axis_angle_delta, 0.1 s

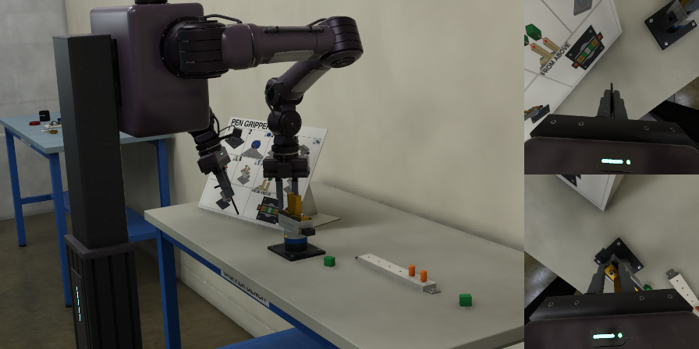R 381 18 114, 0 -1 -100, 79 -61 0, 24. L 321 235 110, 25 -23 -94, -65 -76 1, 5. Base. Camera -551 -1636 621, 45 86 -22, 88 -47 -5

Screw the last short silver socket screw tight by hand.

right position: -0.1 0.1 0.0; rotation: 0.03 -0.01 1.00 12.5
left position: 0.0 0.0 0.0; rotation: 0.94 -0.34 0.06 0.1; gripper: 0.0
base: 0.0 0.0 0.0
